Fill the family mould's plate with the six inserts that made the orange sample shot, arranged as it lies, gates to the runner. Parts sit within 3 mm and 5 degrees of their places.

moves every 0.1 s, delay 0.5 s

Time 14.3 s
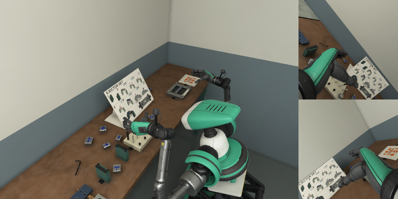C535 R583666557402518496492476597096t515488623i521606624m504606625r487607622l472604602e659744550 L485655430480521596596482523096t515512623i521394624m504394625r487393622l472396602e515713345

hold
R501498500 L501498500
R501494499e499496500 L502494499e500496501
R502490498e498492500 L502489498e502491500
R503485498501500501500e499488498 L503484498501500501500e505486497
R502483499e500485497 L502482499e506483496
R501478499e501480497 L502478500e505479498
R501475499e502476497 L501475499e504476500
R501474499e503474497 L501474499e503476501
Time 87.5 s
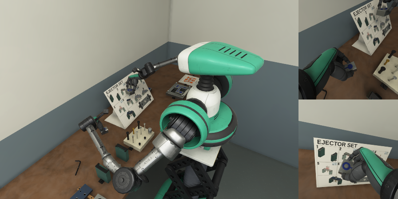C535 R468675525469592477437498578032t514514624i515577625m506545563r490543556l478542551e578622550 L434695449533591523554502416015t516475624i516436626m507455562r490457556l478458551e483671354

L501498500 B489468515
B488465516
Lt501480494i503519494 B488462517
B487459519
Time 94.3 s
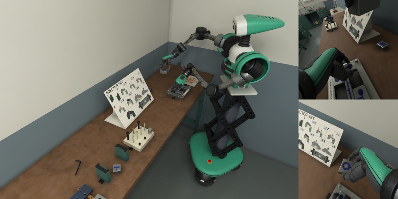C535 R531674603484592465407498536032t514514625i515577625m506545563r490543556l478542551e613622679 L553716603464591519553503585015t515475624i515436626m507455562r490457556l478458551e618684538

L500501507e494492506
L500503504500499500500e494494504
L501506502e496497501
L501507500500499499500e496497500
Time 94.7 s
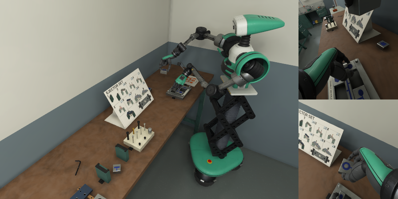C535 R531674603484592465407498536032t514514625i515577625m506545563r490543556l478542551e613622679 L553716603465592520552502585015t515475624i515436626m507455562r490457556l478458551e618684538

L502506499498500496500e493494502
L502504498496500493500e491490504
L502505498e492492502
L501508498500500500500e496498498
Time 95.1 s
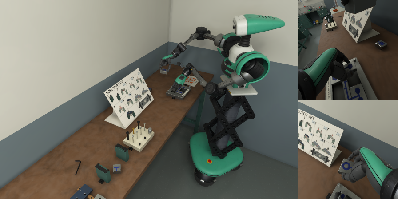C535 R531675603484592465407498536032t514514625i515577625m506545563r490543556l478542551e613622679 L552717605464591519551502586015t515475624i515436626m507455562r490457556l478458551e616682540

L500510497502500504500e498503492
L500509496504500506500e499505489
L501505497e499504492
hold
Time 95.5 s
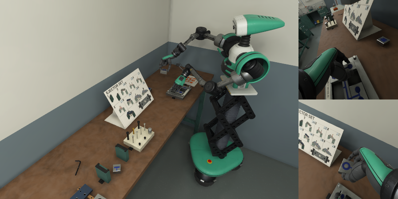C535 R531674603484592465407498536032t514514625i515577625m506545563r490543556l478542551e613622679 L553720605470594516551502586015t515475624i515436626m507455562r490457556l478458551e613679541

L500501499500500500500
hold
Lt501485497i502515496
Lt501495499i501505499
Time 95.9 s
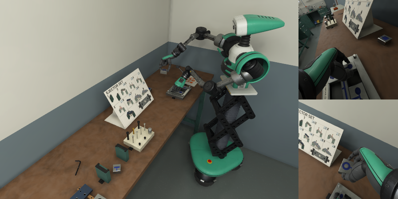C535 R531674603484592465407498536032t514514625i515577625m506545563r490543556l478542551e613622679 L553724604464591519551502586015t515475624i515436626m507455562r490457556l478458551e613680537

Lt500501500i500499500e497497499
Li500498500
Lt500501500i499497500
Lt500501500i499496500
Lt501504500i500491500m500500502r500501501l500501501
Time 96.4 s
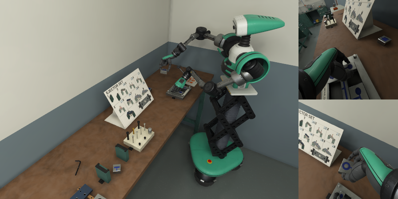C535 R531674603484592465407498536032t514514625i515577625m506545563r490543556l478542551e613622679 L553724604464591519551502586015t514476624i515436626m507455562r490457556l478458551e612680537

Lt501507500i500487500m500503504r500501502l500500503
Rt504524495 Lt500504500i500487500m500501509r500502506l500501504
Lt500501500i500490500m500500508r500501504l501502506
Lt500497500i500494500m500499506
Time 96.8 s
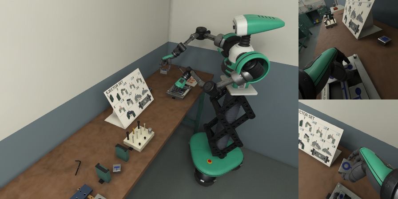C535 R531674603484592465407498536032t514514625i515577625m506545563r490543556l478542551e613622679 L553724604464591519551502586019t514479624i515435625m507455562r490457556l478458551e612679537

Lm500500504r501502503l501500502
Li500499500l501500502e495497499
L501498500r500501503
L500497500i499501501e494495499
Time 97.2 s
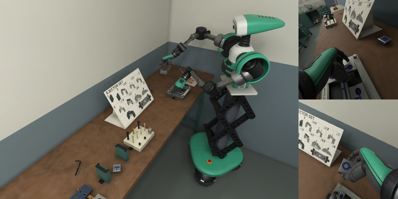C535 R531674603484592465407498536032t516514625i515577625m506545563r490543556l478542551e613622679 L553725604464591519551502586029t515484624i515423625m507457570r490459561l478459556e612679537

L500493500i499504501l500501501e493493499
L500489498i500505500r500499501e491492497
L501484492r500499501e488492489
L499480482r500499501e484491479
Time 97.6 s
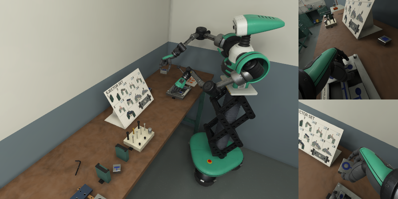C535 R531674603484592465407498536032t516514624i515577625m506545563r490543556l478542551e613622679 L553725604464591519551502586028t515481624i515420625m507457574r491461564l479460559e610679537

L499480468e480489465
R502500499500499500500 L499483455e482492453
R508507500500493500500 L498486448e489497448
R515517502500485500500t501524495 L498489447e496499449
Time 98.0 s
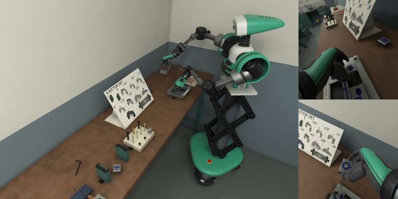C535 R531674603484592465407498536032t516514624i515577625m506545563r490543556l478542551e613622679 L553719602464591519551502586025t515481624i515425625m507457574r490460565l479461560e607676534

R523527504500476500500 L499491452e500498454
R528534505500470501500 L499492460e503497461
R531539504500468500500 L499494472e503497473
R530539503500468500500 L500496482
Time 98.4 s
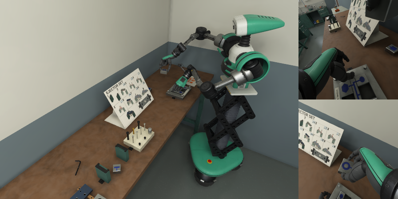C535 R532676603486592464405498532032t516514624i515577625m506545563r490543556l478542551e614623680 L552713586464591519551502586025t515481624i515425625m507457574r490460566l479461560e600673516

R529537503500469500500 L500499491
R528535503500470500500
R530533504500470500500
R533532503500469500500
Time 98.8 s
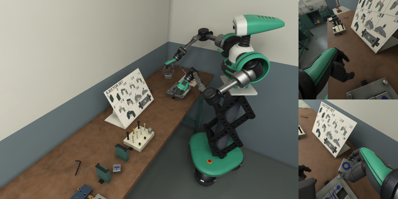C535 R543690605501592462400498493032t515514624i515577625m506545563r490543556l478542551e623627687 L552710569464591520551502586025t515481624i515425625m507457574r490460566l479461560e601671499

R534526502500469500500
R533519501499469501500
R526512501499475501500
R519506500500482500500
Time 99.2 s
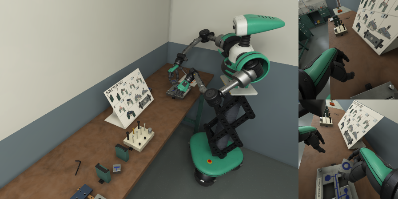C535 R558708607520592467416499446032t515514624i515577625m506545563r490543556l478542551e626632689 L552709567464591519551502586025t515481624i515425625m507457574r490460566l479461560e602671497

R511501500500490500500
hold
hold
hold
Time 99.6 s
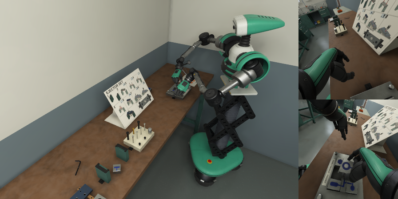C535 R571716608530592476443497418032t515514624i515577625m506545563r490543556l478542551e627638689 L552709567464591519551502586025t515481624i515425625m507457574r490460566l479461560e602671497

hold
R503499497
R507500495500501500500
R508501496
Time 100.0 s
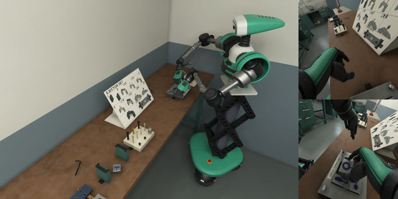C535 R573716608532592478448497414032t515514624i515577625m506545563r490543556l478542551e627639688 L552709567464591519551502586025t515481624i515425625m507457574r490460566l479461560e602671497

R505502498500501500500
R503505499e498500499
R501507499501500500500e496500498
R499505500503500504500e498499499
R498504501505500508500e501496501
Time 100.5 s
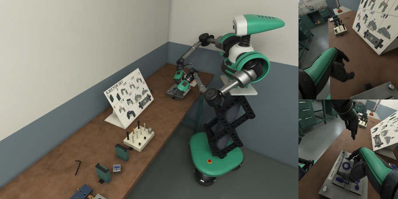C535 R574717607532592477448497415032t515514624i515577625m506545563r490543556l478542551e628639689 L552709567464591519551502586025t515481624i515425625m507457574r490460566l479461560e602671497

R499506501506500510500
R501505500506500509500
R501502499
R500500500
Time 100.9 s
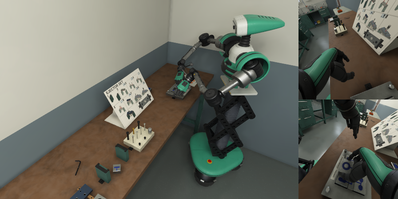C535 R575719607531592478447498415032t515513624i515576625m506545563r490543556l478542551e627639688 L552709567464591519551502586025t515481624i515425625m507457574r490460566l479461560e602671497

hold
L500500499
R500501500t501519497i501483497
Rt500506499i500494499
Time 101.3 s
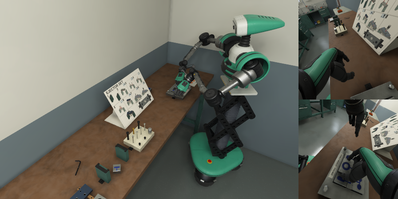C535 R575722607519597485448498415032t515513624i515576625m506545563r490543556l478542551e628638689 L552709567464591519551502586025t515481624i515425625m507457574r490460566l479461560e602671497

Rt500499500i500501500
R500500500500501501500i500501500
Rt500498500i501501500
R501501500500500500500t499497500i500503500
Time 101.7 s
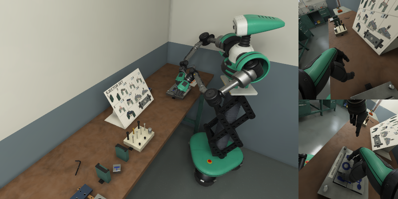C535 R575722607519597486448498415032t516513624i515577625m506545563r490543556l478542551e628638689 L552709566464591519551502586025t515481624i515425625m507457574r490460566l479461560e602671497

Rt499494500i500506500m500499502r500499501l500499501
Rt500491500i500508500m500499506r500497503l500500503
Rt500491500m500498507r500498506l500499503
Rt499493500m500499507l501498506
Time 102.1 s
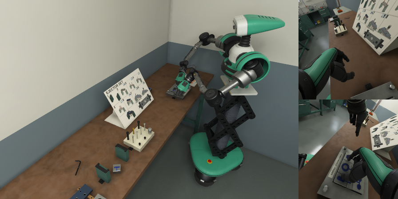C535 R575722607518597486447498415033t516513624i515577625m506545563r490543556l478542551e628637689 L552709566464591519551502586025t515481624i515425625m507457574r490460566l479461560e602671497

Rm500500506r500500503
Rr500500502l500500503
R500500500t499499500r500500502l500500502
Rt499500500r500500502
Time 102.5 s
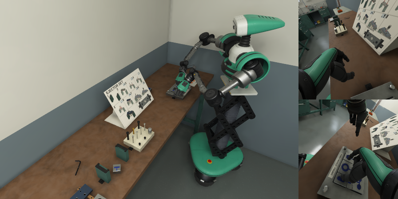C535 R575722607518597486447498415042t516507624i515585625m506544567r490540558l478541553e628637689 L552709566464591519551502586025t515481624i515425625m507457574r490460566l479461560e602671497

R500498501t499501500r500500502
R501494503498500498500t499502500r500500502l501500501
R503490505497500496500t500503500
R507492512496500494500
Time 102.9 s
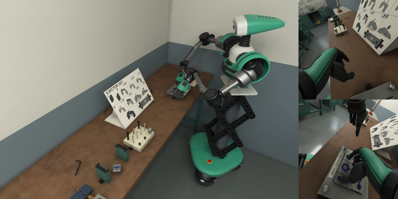C535 R575722607519597486447498415047t515503624i515586625m506543574r490540563l478540558e628637689 L552709566464591519551502586025t515481624i515425625m507457574r490460566l479461560e602671497

R511496519495500493500t501502500
R511503519495500493500
R508508514496500494500
R504510507498500496500t500501500
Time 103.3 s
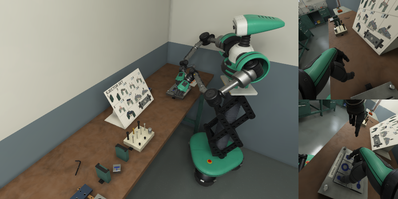C535 R576720608521596484447498415045t514504624i515586625m506543574r490540565l479539559e630637690 L552709566464591519551502586025t515481624i515425625m507457574r490460566l479461560e602671497

R501508502
R500505499
hold
Ri499501500
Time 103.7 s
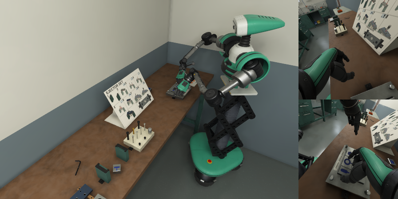C535 R580721616531592478447498415044t515506624i515586625m506543574r490540566l479539560e634638692 L552709567464591519551502586025t515481624i515425625m507457574r490460566l479461560e602671497

hold
R500500500
R500496500
R498491500
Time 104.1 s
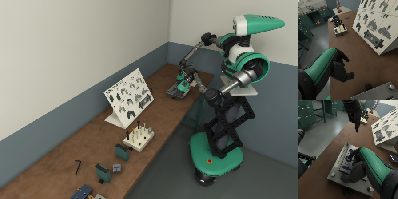C535 R580723616532592478447498415043t515507624i515586625m506543574r490540566l479539560e634639691 L552709566464591519551502586025t515481624i515425625m507457574r490460566l479461560e602671497

R490486500
R480486501500501500500
R465490502500506500500e482498493
R454494503499513500500e479498491
R449497503499521500500
R449499503500526499500
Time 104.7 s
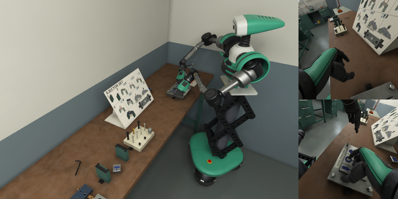C535 R579720616532592478447498415043t515507624i515587625m506543574r490540566l479539560e634638692 L552709566464591519551502586025t515481624i515425625m507457574r490460566l479461560e602671497

R450499503500528500500
R450499503499529501500
R449499503499529501500e476488486
R450500503499529500500
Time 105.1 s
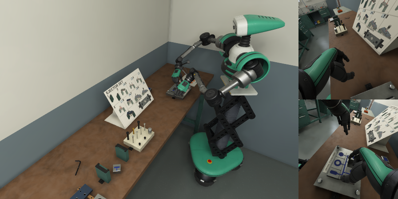C535 R561716616528592472433498426043t515507624i515587625m506543574r490540566l479539560e626638688 L552709566464591519551502586025t515481624i515425625m507457574r490460566l479461560e602671497

R453500502500527500500
R457500501500525501500
R463500501500521501500
R472499501499515501500e473475466
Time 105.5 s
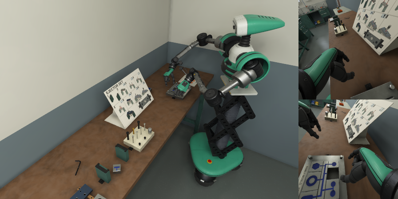C535 R542716616517591463411498455043t515507624i515587625m506543574r490540566l479539560e618636683 L552709566464591519551502586025t515481624i515425625m507457574r490460566l479461560e602671497

R479500502500512500500e492505490
R480501503500512500500e500519501
R479502505500512501500e499523500
R477503502500514501500
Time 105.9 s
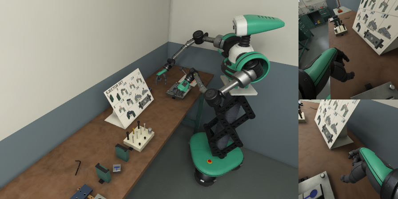C535 R522717616502591459400498491043t515507624i515587625m506543574r490540566l479539560e604624670 L552709566464591519551502586025t515481624i515425625m507457574r490460566l479461560e602672497

R471506502500520500500
R470507501499522500500
R477506500499518501500
R487503500500511501500
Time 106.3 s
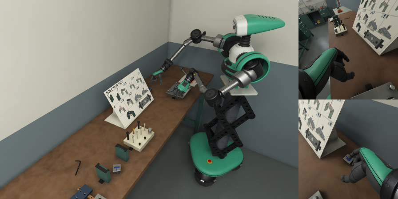C535 R512717616495591459400498509043t515507624i515587625m506543574r490540566l479539560e601628666 L552709566464591519551502586025t515481624i515425625m507457574r490460566l479461560e602671497

R495501500
R499500500500501500500
hold
hold
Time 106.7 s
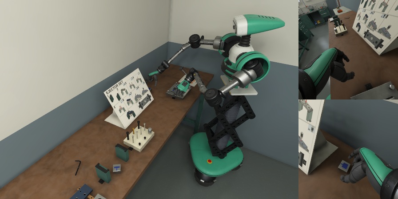C535 R500720617484591461406498535043t515507624i515587625m506543574r490540566l479539560e598637660 L552710566464591519551502586025t515481624i515425625m507457574r490460566l479461560e602671497

R502502498t500505500i500495500
R503505497
R503509497500499500500
R502512497t500503500i501497500
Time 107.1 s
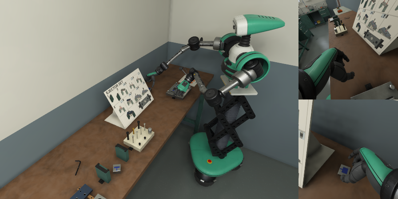C535 R498720617481591462409498541043t515507624i515587625m506543574r490540566l479539560e597638659 L552709567464591519551502586025t515481624i515425625m507457574r490460566l479461560e602671497

R501515498t500509499i501491499m500500498r500500498l500500498
R501516499t500501500i500498500m500500501r500500501l500499500
R500515500i500502500m500500501r500500501
R500514500l500500501e498506493
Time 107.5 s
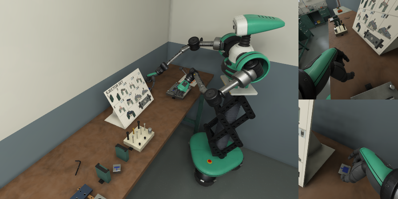C535 R499722616481591462409498541037t515511624i515583625m506543574r490540566l479539560e597640659 L552709566464591519551502586025t515481624i515425625m507457574r490460566l479461560e602671497

R500510500
R500507500
hold
hold
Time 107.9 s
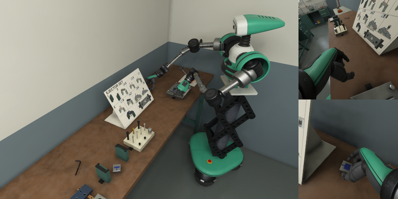C535 R499728616481591462408498540030t515515624i515578625m506543574r490540565l479539559e597644656 L552709566464591519551502586025t515481624i515425625m507457574r490460566l479461560e602671497

hold
R500495500t500504500i500497500
R500489500t500506500i500495500
R499490500
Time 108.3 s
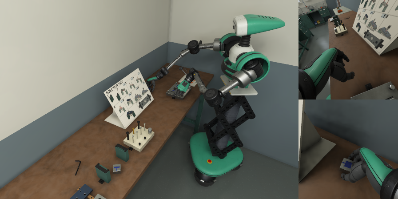C535 R499732616481591462408498540035t515513624i515581625m506543574r490540566l479539560e596645655 L552709566464591519551502586025t515481624i515425625m507457574r490460566l479461560e602671497

Rt500504500i500495500
R501499500t500503500i500495500
Rt500503500i500495500
Rt500504500i500501500
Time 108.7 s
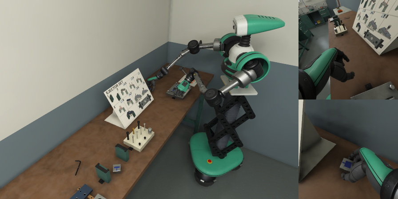C535 R499730616481591462408498540030t515516624i515579625m506543574r490540566l479539560e597644656 L552710566464591519551502586025t515481624i515425625m507457574r490460566l479461560e602671497

Rt500502500i500497500
Rt500509498i501490498m500500498r500500498l500500498
Rt501515497i502483497m500500497r500500497
Rt501518496i502481495m500500497l501500497
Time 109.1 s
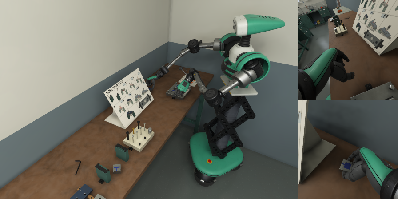C535 R499729616481591462408498540024t516519624i515574625m506543574r490540566l479539560e597644656 L552709566464591519551502586025t515481624i515425625m507457574r490460566l479461560e602671497

R500499500t501518496i502481495m500500497r500500497
R500497500t501519496m500500497r500500497l501501497
R500493500m500500497r500500497
R502485499m500500497r500500497l500500498
R504476499500499500500m500500497r500500497l500500498
R513469499500493500500
R522467499500486500500i502482496m500500497r500501498l500501498e512472525
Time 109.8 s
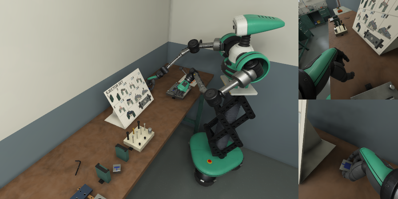C535 R499729616481591462408498540022t515521624i515572625m506544570r490540562l479539556e597643656 L552709566464591519551502586025t515481624i515425625m507457574r490460566l479461560e602671497

R531475499500479500500
R537484498500475500500e518478525
R536492497500475500500t503519496m500501498r499501499l500501499e516485520
R533496497500477500500e514491516
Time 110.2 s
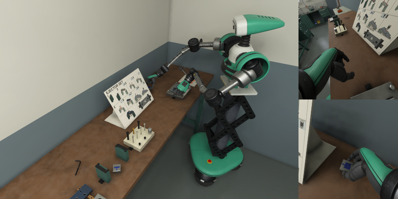C535 R500723616482591462408498539022t515521624i515572625m506544567r490540559l479540554e599638661 L552710566464591519551502586025t515481624i515425625m507457574r490460566l479461560e602671497

R532499497500478500500e517508518
R535500496500476500500r500501499e525524523
R538500497499474499500
R540499497499473500500
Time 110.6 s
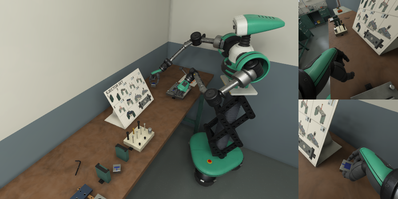C535 R514714615494591459400498509022t515521624i515572625m506544564r490541558l479541552e605629672 L552710566464591519551502586025t515481624i515425625m507457574r490460566l479461560e602671497

R541499496499472500500
R541501495500471500500
R540503494500471500500
R536504494500472499500
